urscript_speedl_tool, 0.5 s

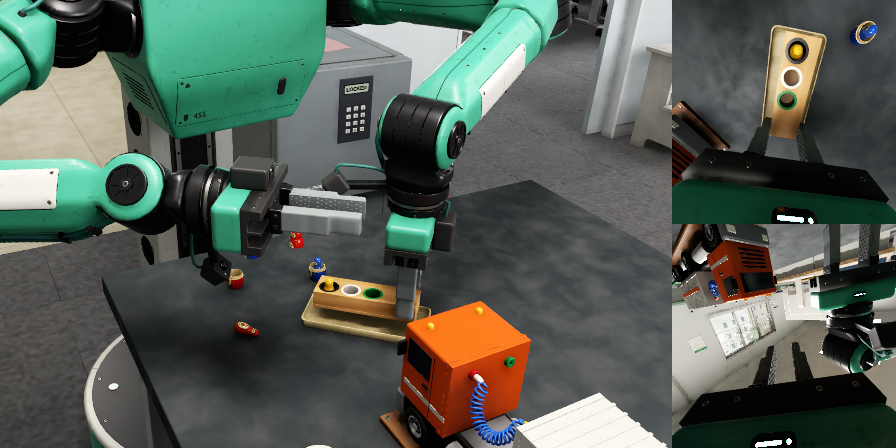R 25 312 602, 99 -1 -16, 16 0 99, 23. L 102 472 705, 1 100 0, 25 0 97, 37. Camera 517, 2 47 88, 100 -4 0

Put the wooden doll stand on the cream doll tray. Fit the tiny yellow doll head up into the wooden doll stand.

speedl(in_tool([0.000, 0.000, 0.000, 0.00, 0.00, 0.00]), a=5) # right
rq_move(202) # right
speedl(in_tool([0.000, -0.001, 0.016, 0.00, 0.00, -0.02]), a=5) # left
rq_move(192) # left
